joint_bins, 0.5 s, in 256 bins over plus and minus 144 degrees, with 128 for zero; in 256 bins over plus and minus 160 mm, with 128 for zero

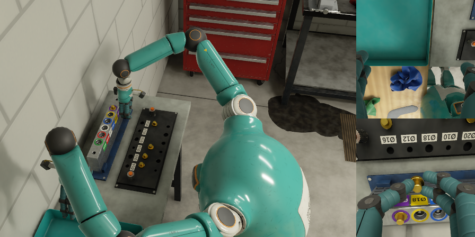R joints 135 73 -113 95 118 -76 -54, 520 -258 121, -1 3 -100, -6 100 3, 9, tips 0 -10 145, 12 18 147, -12 13 146. L joints 137 74 -78 84 -62 115 -44, 469 257 335, 0 0 -100, 0 -100 0, 126, tips 0 75 145, 12 -74 147, -12 -74 147. Torso joints 428. Base. Camera 42 757 1305, 17 -65 -74, -97 -24 -1

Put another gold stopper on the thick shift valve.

125 119 129 110 131 124 120 0 128 128 128 128 128 128 128 128 128 128 128 128 128 128 128 128 255 128 128 128 128 128 128 128 128 128 128 128 128 128
